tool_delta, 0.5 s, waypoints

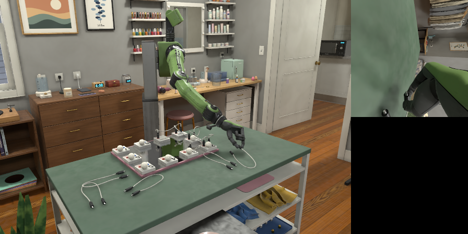R 301 537 1257, 15 62 -77, 98 1 20, 2, tips 15 36 123, 16 59 125, 7 45 64, -11 43 56. Base. Camera 1415, -1 29 96, 100 2 0

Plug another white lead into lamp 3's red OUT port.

R500499500500500500498t500504499i500497499m500499502r501499502 B500500500
